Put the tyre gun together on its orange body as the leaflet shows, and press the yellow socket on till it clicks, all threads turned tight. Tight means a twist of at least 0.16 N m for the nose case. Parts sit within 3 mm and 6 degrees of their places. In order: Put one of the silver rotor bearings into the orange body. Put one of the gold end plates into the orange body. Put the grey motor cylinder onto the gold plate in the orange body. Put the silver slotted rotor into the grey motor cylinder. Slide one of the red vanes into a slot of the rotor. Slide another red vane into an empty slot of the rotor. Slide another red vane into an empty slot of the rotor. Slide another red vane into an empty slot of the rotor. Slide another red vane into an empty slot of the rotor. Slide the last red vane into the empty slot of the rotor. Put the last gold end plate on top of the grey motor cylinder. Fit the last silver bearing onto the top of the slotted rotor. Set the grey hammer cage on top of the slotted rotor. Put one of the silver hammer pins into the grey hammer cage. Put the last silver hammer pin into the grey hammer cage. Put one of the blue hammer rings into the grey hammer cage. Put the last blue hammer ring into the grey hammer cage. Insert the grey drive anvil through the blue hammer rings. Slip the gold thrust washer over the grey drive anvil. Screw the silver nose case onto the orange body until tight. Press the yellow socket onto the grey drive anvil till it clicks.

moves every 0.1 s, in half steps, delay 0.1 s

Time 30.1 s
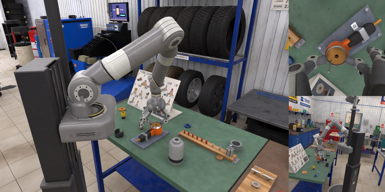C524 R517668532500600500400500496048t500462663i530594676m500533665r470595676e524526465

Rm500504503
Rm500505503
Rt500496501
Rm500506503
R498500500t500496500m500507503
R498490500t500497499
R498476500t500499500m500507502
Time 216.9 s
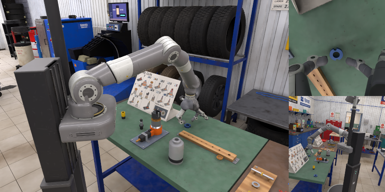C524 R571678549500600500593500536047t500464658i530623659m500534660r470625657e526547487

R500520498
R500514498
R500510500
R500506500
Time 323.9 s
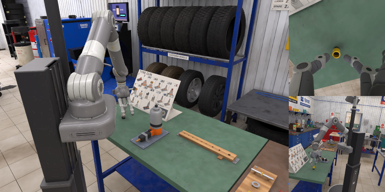C524 R461667582500600500535500406040t500467676i530624657m500530678r470624657e451517526

R498518500
R498524500
R500524498
R500520498
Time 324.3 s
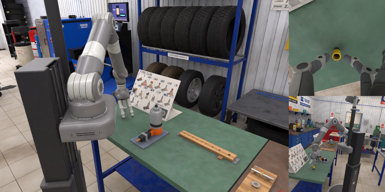C524 R461671582500600499535499406040t500467676i530624657m500530678r470624657e451519527

R500516500
R500512500
R500508500
R500504500
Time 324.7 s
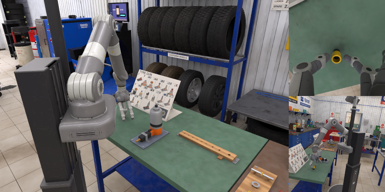C524 R461675582500600500535500406040t500467676i530624657m500530678r470624657e452522529

hold
Rt500505500m500496500
Rm500495500
Rt500505500m500495500
Rt500505500m500495500
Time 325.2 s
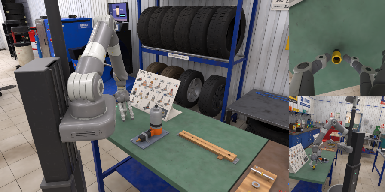C524 R461675582500600500535500406034t500470676i530624657m500528678r470624657e452523529

Rt500505500m500495500
Rt500505500m500495500
Rt500499500m500499500
Rt500509497i500498502m500487495r500497502
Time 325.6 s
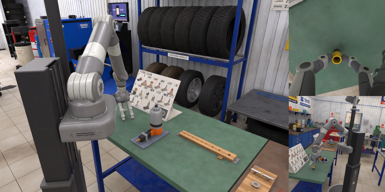C524 R461675582500600500535500406025t500475676i530624657m500523678r470624657e452523529

Rt500517493i500496504m500474489r500493506
Rt500525489i500493506m500465483r500492506
Rt500523490i500492506r500492506
Rt500523490i500492506r500492506
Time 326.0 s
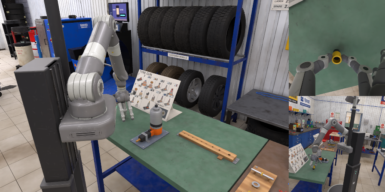C524 R461675582500600500535500406021t500476675i530621660m500521677r470619662e452523529

Ri500492506r500492505
R500494500i500492505r500492505
R500488500t500522491i500492505r500492505
R500480498i500492505r500493504
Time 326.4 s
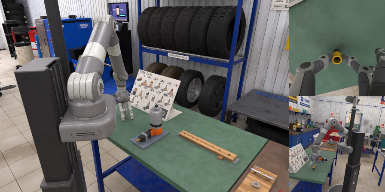C524 R461675582500600500535500406021t500477675i530611668m500521677r470609668e452522529

R500476498i500492505r500492504
R500476500i500492504r500493504
R500482500i500492504r500494503
R500490500i500494503r500495503
